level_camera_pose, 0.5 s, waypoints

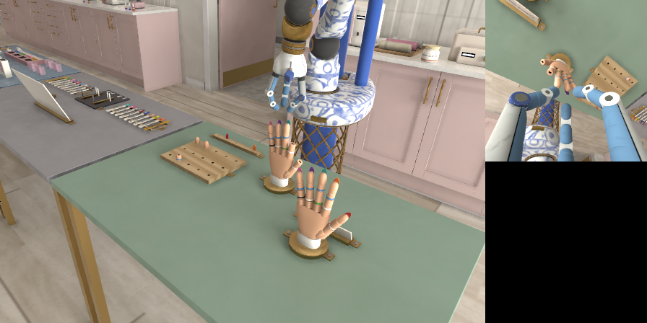R 119 344 940, -7 99 8, -78 -11 62, 26, tips 0 -21 146, 18 10 146, -18 10 146. Base. Camera 622, 1 49 87, 100 -2 0
R530586485493599508422489562026t500500500i500500500m500500500 B500500500

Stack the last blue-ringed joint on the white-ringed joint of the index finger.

R490601503496600504424494565025
